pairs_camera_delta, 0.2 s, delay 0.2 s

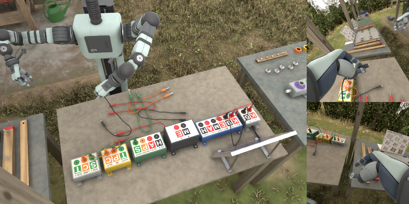R -672 -108 1290, 53 51 68, -4 81 -58, 14, tips 12 21 104, 13 58 105, 6 36 62, -8 34 55. L -256 -48 1122, -37 24 90, 70 -56 44, 2, tips 14 -29 104, 13 -49 106, 6 -38 53, -9 -36 47. Base. Camera 1238, 0 -58 -81

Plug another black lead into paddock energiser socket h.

R: position x=+0 y=+0 z=+0 grip=+1 thumb thumb_x=+0 thumb_y=+0 thumb_z=+0 index index_x=+0 index_y=+0 index_z=+0 middle middle_x=+0 middle_y=+0 middle_z=+0 ring ring_x=+0 ring_y=+0 ring_z=+0 | L: position x=+41 y=+36 z=+34 rotation rx=-12.4 ry=+11.9 rz=-1.6 grip=-2 thumb thumb_x=+1 thumb_y=-12 thumb_z=-4 index index_x=+2 index_y=+12 index_z=-4 middle middle_x=+0 middle_y=+0 middle_z=+0 ring ring_x=+0 ring_y=+0 ring_z=+0 | base forward=+0 left=+0 turn_left=+0.0
